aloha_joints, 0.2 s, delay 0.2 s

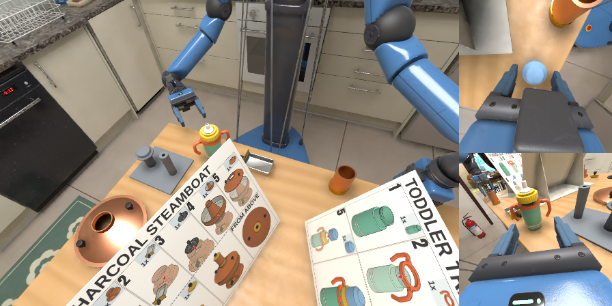R joints 30 -10 69 83 -81 61, 404 -150 92, 55 82 -18, 83 -56 0, 73. L joints 48 22 57 13 -88 -126, 416 510 54, 6 -25 -97, -97 -23 0, 71. Torso joints 803. Base. Camera 834 300 630, -50 -37 -79, -48 87 -10
[0.829, 0.388, 0.994, 0.220, -1.531, -2.193, 0.76, 0.521, -0.167, 1.212, 1.450, -1.419, 1.060, 0.77, 0.803, 0.000, 0.000, 0.000]

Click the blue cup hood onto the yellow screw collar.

[0.825, 0.431, 0.834, 0.216, -1.416, -2.213, 0.76, 0.522, -0.167, 1.212, 1.451, -1.420, 1.060, 0.77, 0.803, 0.000, 0.000, 0.000]
